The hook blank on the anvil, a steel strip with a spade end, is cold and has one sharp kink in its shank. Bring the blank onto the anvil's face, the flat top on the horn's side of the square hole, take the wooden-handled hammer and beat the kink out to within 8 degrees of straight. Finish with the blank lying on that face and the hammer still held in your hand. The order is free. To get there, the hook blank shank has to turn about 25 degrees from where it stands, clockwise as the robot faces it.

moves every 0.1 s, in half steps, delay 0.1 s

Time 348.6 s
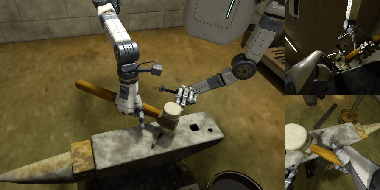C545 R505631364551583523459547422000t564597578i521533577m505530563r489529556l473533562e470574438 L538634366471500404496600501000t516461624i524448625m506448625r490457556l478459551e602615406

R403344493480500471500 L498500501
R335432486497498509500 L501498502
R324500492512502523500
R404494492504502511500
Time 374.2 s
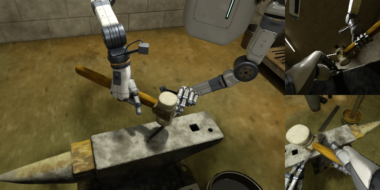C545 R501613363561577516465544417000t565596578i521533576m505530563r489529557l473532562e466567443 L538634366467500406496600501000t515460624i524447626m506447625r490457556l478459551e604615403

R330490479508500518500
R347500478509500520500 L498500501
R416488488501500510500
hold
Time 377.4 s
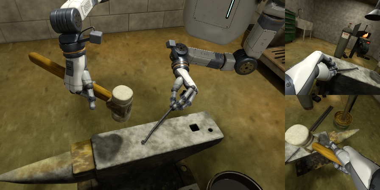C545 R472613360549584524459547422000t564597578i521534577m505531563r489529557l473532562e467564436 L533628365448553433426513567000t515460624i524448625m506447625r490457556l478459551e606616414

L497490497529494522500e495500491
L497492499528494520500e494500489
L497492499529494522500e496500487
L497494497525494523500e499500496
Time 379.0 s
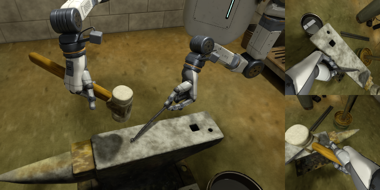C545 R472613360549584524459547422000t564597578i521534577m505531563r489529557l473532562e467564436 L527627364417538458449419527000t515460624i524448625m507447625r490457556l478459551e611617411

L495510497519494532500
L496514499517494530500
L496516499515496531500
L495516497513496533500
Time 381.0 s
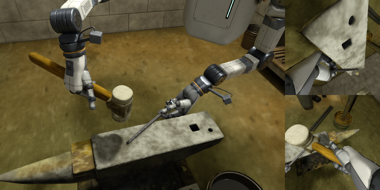C545 R472613360549584524459547422000t564597578i521534577m505531563r489529557l473532562e467564436 L525636363409495459503400504000t515460624i524448625m507447625r490457556l478459551e624615422

R552484493480500473500
R597500488475500462500
R583594489496498499500e514538485
R536704494523500549500e542552431
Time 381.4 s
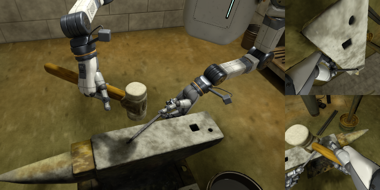C545 R486621358556581519462545419000t565596578i521533576m505530563r489529557l473532562e469568436 L525635363409495459504400504000t515460624i524448625m507447625r490457556l478459551e624615422

R507624502515500533500e526532458
R495414510480498473500e475482534
R486360522476500455500 L497498499
R498480494491500499500
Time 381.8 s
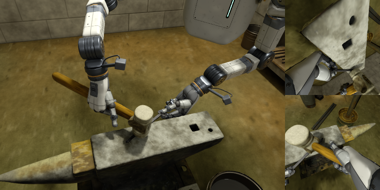C545 R486621358558580518462546419000t564597578i521534577m505531563r489529557l473532562e468569438 L524636363409495459503400504000t514460624i524447626m507447625r490457556l478459551e624615422

R513654496523498549500
R506592506516498522500
R487388517482496464500 Lt503483493i497509496m498510494
R503494495492500494500
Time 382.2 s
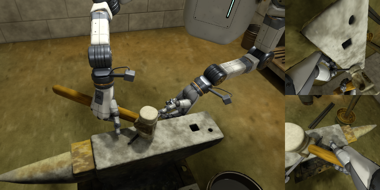C545 R487637357544587524455544422000t565597577i521529572m504528561r488528556l473534563e472573431 L524636363409495459503400504000t514460624i524447626m507447625r490457556l478459551e624614422

L500498500
hold
R500496500500500500500
hold
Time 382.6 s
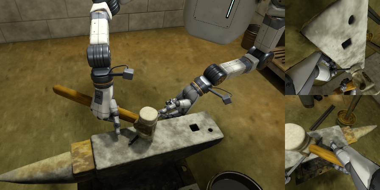C545 R488636356545586522457543421000t564597578i521529574m504528562r488529556l473533563e472574432 L524636362409495459503400504000t514460624i524447625m506447625r490457556l478459551e624614422

R502492499
R502472499
R499446498
R491420499
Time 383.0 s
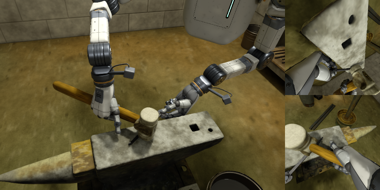C545 R488632356544586524457544422000t563597578i521532576m505530563r489529556l473533562e472572431 L524636362409495459503400504000t514460624i524447625m506447625r490457556l478459551e624614422

R480408503
R451426519493500492500
R421454535495500491500
R405466543495500491500
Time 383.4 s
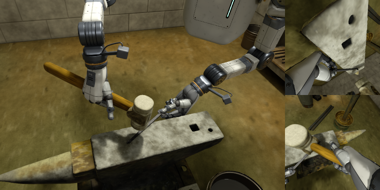C545 R478619360544586525456545422000t563597578i521532576m505530563r489529557l473533562e468566436 L524636363409495459503400504000t514460624i524447625m506447625r490457556l478459551e624614422

R408464541494500489500e483480531
R410462541e486478526
R408464541e488482521
R409466543493500492500e492486513
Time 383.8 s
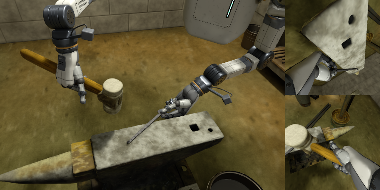C545 R459614370546585526457546423000t563597578i521532576m505530563r489529557l473533562e466562442 L524635363409495459503400504000t514460624i524447625m506447625r490457556l478459551e624614422

R411464543492502490500e493484504
R413464542e497480492 Le500500500
R420468538495500491500e499476479
R455476522e502486480
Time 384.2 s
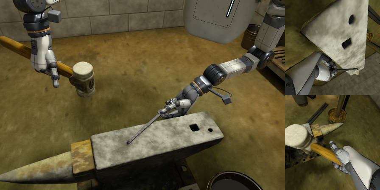C545 R439609379548584526458548423000t563597578i521532576m505530563r489529557l473533562e465558440 L524636363409495459503400504000t514460624i524447625m506447625r490457556l478459551e624614422

R489484506 Li498508497
hold
hold
hold
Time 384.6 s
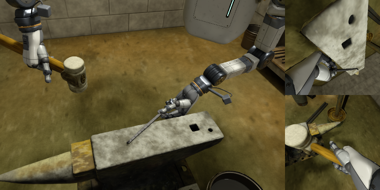C545 R438608380548584526458548423000t563597578i521532576m505530563r489529557l473533562e465557439 L524636363409495459503400504000t514460624i524447626m506447625r490457556l478459551e624614422

hold
hold
hold
hold
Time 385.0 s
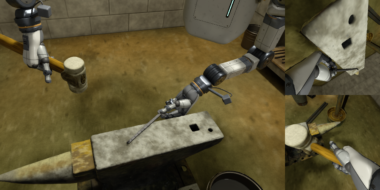C545 R438608380548584526458548423000t563597578i521532576m505530563r489529557l473533562e465557439 L524636363409495459503400504000t514460624i524447626m506447625r490457556l478459551e624614422

R503490501 L499500496
L496500495500498500500
L494498494
R502488499 L494498494500498500500
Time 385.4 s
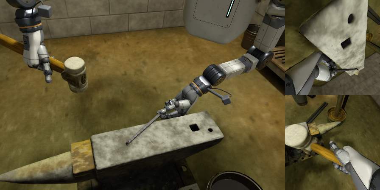C545 R438608380548584526458548423000t563597578i521532576m505530563r489529557l473533562e465557440 L523636362409495458503400504000t514460624i524447626m506447625r490457556l478459551e623614422

L496500493
L496500493500498500500
L496500493
L496500493500498500500
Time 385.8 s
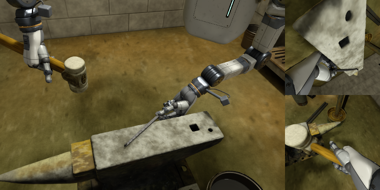C545 R438608380548584526458548423000t563597578i521532576m505530563r489529557l473533562e465557440 L522636360410496457503400504000t514460624i524447625m506447625r490457556l478459551e621614421

L497500497
hold
hold
Lt502487495i499505498m499507496
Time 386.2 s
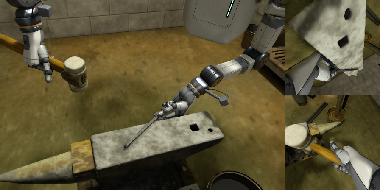C545 R438608380548584526458548423000t563597578i521532576m505530563r489529557l473533562e465557440 L521636359410496456503400504000t514460624i523447625m506447625r490457556l478459551e620615421

Lt501496499i500501500m500502499
Lt500501500i500499500m500499500
Lt500503500i500496500m500496500
Lt500505500i501492500m500494500
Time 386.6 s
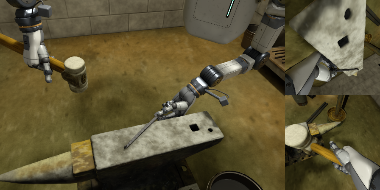C545 R438608380548584526458548423000t563597578i521532576m505530563r489529557l473533562e465557440 L521636360410496456503400504002t513463624i524446625m506446625r490457556l478459551e620615421

Lt501507500i500491500m500492500r500501502l501502502
Lt501505500i500491500m500495500r500502506l500502505
Lt501502500i500493500r500502505l500501504
Lt501500500r500502504l500501503
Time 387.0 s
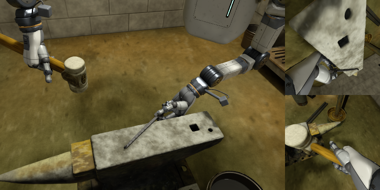C545 R438608380548584526458548423000t563597578i521532576m505530563r489529557l473533562e465557440 L521636360410496456503400504016t514469624i523437625m506439625r490459560l478461555e620615421

Lr500502504l500499503
Li500499500
Lr500500502l500499503
Li500501500r500500502
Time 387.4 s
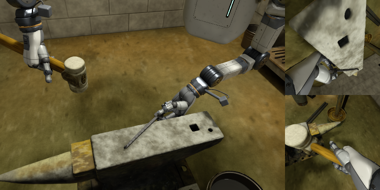C545 R438608380548584526458548423000t563597578i521532576m505530563r489529557l473533562e465557440 L521636360410496456503400504016t515468624i523436625m506439625r490461564l478460558e620615421

Lr500499501
Lr500499502l501501501
L503498501t500501500m500498500
L504498507
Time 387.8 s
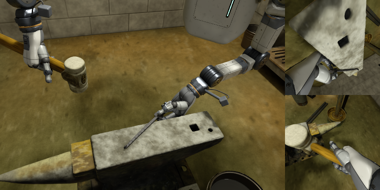C545 R438608380548584526458548423000t563597578i521532576m505530563r489529557l473533562e465557440 L522636360410496456503400504016t515468624i523436625m506439625r490460566l479461559e620615421

L511498513t500504500i501497500m500496500
L520498521e515498527
L530500526i500498500e520494540
L533498529
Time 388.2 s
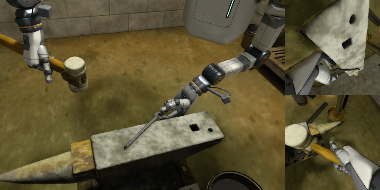C545 R438608380548584526458548423000t563597578i521532576m505530563r489529557l473533562e465558440 L526636363410496456503400504023t515472624i524434625m506435625r490460566l479461560e623614427

L531494530500502500500
L523482520497506492500e530494501
L512468511497510484500e520502472
L503458501495512479500e506508449
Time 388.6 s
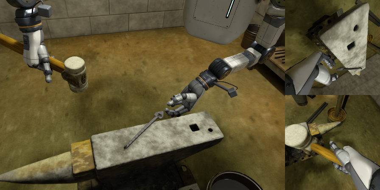C545 R438608380548584526458548423000t563597578i521532576m505530563r489529557l473533562e465558440 L531632368408501460497400505023t515472624i524434625m506435625r490460566l479461560e629612427

L501456496495514472500e489512442
L498460494496516470500
L494464494495518472500
L492466490495518472500
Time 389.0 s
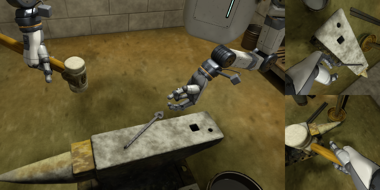C545 R438608380548584526458548423000t563597578i521532576m505530563r489529557l473533562e465558440 L530624367406519471477403511023t515472624i524434625m506435625r490460566l479461560e623615415

L490468491496516470500
L488472489496516470500e444500434
L487478487495516472500e449492424
L487480486495518472500e450486428
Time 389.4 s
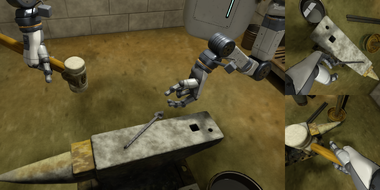C545 R438608380548584526458548423000t563597578i521532576m505530563r489529557l473533562e465558440 L527619365410539481458411519023t515472624i524434625m506435625r490460566l479461560e612615401

L487482486496518470500
L484486484496516470500
L482490485497516472500
L480490486495516474500e456472451
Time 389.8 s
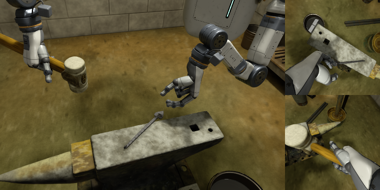C545 R438608380548584526458548423000t563597578i521532576m505530563r489529557l473533562e465558440 L524617362419558491442423528023t515472624i524434625m506435625r490460566l479461560e600610389

L479490488494516477500e481448407
L490494491497510484500e503448408
L502500493e508472455
hold
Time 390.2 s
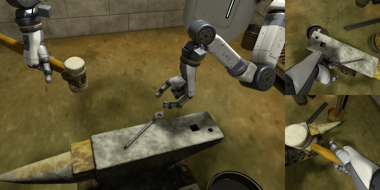C545 R438608380548584526458548423000t563597578i521532576m505530563r489529557l473533562e465558440 L522616360426567495436432535023t515472624i524434625m506435625r490460566l479461560e598602374

L503500501500500500500
hold
hold
Lt500502501i500497502m500501500
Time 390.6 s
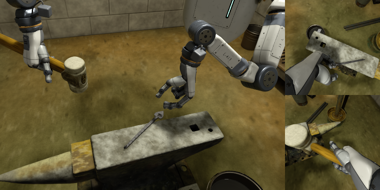C545 R438608380548584526458548423000t563597578i521532576m505530563r489529557l473533562e465558440 L522616360426567495436432535023t515472624i524434625m506435625r490460566l479461560e598602374

Lt500512502i499486503m499511491
Lt500526502i495473502m499521474
Lt501534499i496468498m500520458
Lt500529497i493474496m501509463
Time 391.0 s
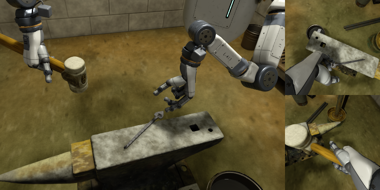C545 R438608380548584526458548423000t563597578i521532576m505530563r489529557l473533562e465558440 L522616360426567495436432534048t515495627i520409628m505455600r490460566l479461560e598602374

Lt500517496i495486496m501502479
Lm501501492
Lm500501495
Lm500500496
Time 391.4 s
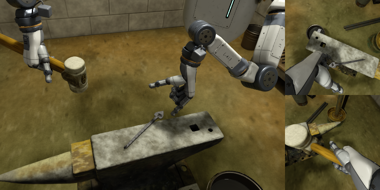C545 R438608380548584526458548423000t563597578i521532576m505530563r489529557l473533562e465558440 L522616360426567495436432534071t515512623i515395624m506457577r490460566l479461560e598602374

hold
hold
hold
L500498500499502498500t500498501i500501500
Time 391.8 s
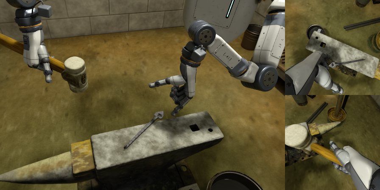C545 R438608380548584526458548423000t563597578i521532576m505530563r489529557l473533562e465558440 L522616360426567495436432534071t515512623i515395624m506457575r490460566l479461560e598602374

L491498492498508488500t501484501i500511502e481480481
L481500487497514478500t501483498e469456458
L478502484497516472500t500486498i499515496e462442451
L479502482496516470500t500492492i500512492e459442461
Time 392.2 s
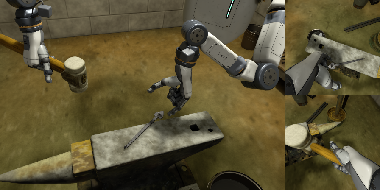C545 R438608380548584526458548423000t563597578i521532576m505530563r489529557l473533562e465558440 L519617358437577499429443542049t515495622i515407625m506457575r490460566l479461560e592594367

L479504482495518472500t500489486i500512486e458448474
L480508484495518472500t501489486i501511486e457454485
L480510486495518472500t501488490i501510490e454454490
L480512486497518472500t501490495i501510495e454452494
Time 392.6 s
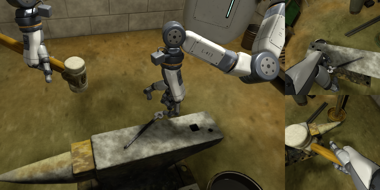C545 R438608380548584526458548423000t563597578i521532576m505530563r489529557l473533562e465558440 L515620354455589503425461553028t516483608i516424609m506457575r490460566l479461560e583583363

L480514486497516472500t501493498i501509499e451452500
L480516486494516470500t501497499i501505500e450454508
L483520487494518470500t501495500i501505500e446456516
L485520488495518472500t499502500i500502499m500500499r500500499e451464523
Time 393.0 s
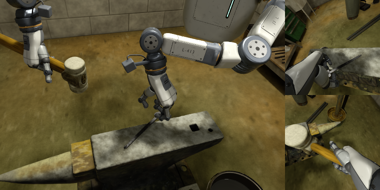C545 R438608380548584526458548423000t563597578i521532576m505530563r489529557l473533562e465558440 L512624351478597504426480564017t517476606i517432608m506457575r490460566l479461560e572573365

L489518491497514478500t499501500i500502500m500500499r499500500e456472525
L492514494498510482500t500498500i500501500m500499500e463478527
L496508495497506491500m500500501e478486516
Lt501497500e493496504
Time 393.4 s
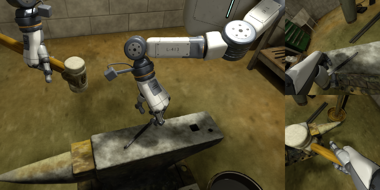C545 R438608380548584526458548423000t563597578i521532576m505530563r489529557l473533562e465558440 L510627349492600503429492570014t517474607i517434608m506456574r490460566l479461560e564568370

L500498500500500500500t500497499i500505499m500500499r500500499l500500499
L501498502t500499500i500501500m500500499r501500500l500501500
Lt500498499i500503499r501500499l500500499
Lt500501500i500498500m500500501r500500501l500500501
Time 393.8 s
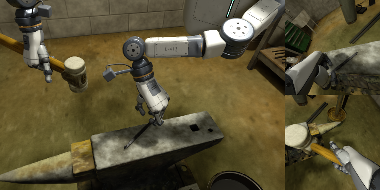C545 R438608380548584526458548423000t563597578i521532576m505530563r489529557l473533562e465558440 L510627349492600503429492570011t517472606i518436607m506457573r490460566l479461559e564568370

hold
L503500501t500501501
L504500501
hold
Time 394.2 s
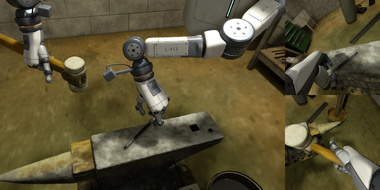C545 R438608380548584526458548423000t563597578i521532576m505530563r489529557l473533562e465558440 L510627349492600503429492570012t517472607i518434607m506457574r490460566l478461560e564568370

hold
hold
L502514499496498493500
L505528496493498485500
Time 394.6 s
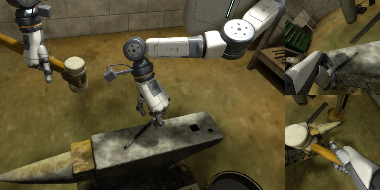C545 R438608380548584526458548423000t563597578i521532576m505530563r489529557l473533562e465558440 L511629348494600501429495570012t517472607i518434607m506457574r490460566l478461560e563569371

L504530499494498489500
L503526501
L503514501
hold
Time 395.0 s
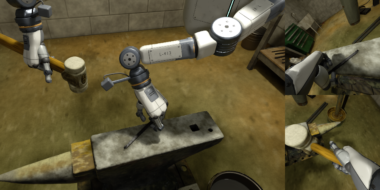C545 R438608380548584526458548423000t563597578i521532576m505530563r489529557l473533562e465558440 L511634348499600499428500569012t517472607i518434607m506457574r490460566l478461560e559570377

hold
hold
L500502500
L500504500
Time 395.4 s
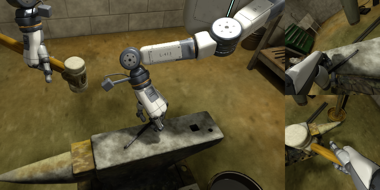C545 R438608380548584526458548423000t563597578i521532576m505530563r489529557l473533562e465558440 L511634348498600499428500569012t517472607i518434607m506457574r490460566l478461560e559571377

L501504502
L501502502
hold
hold
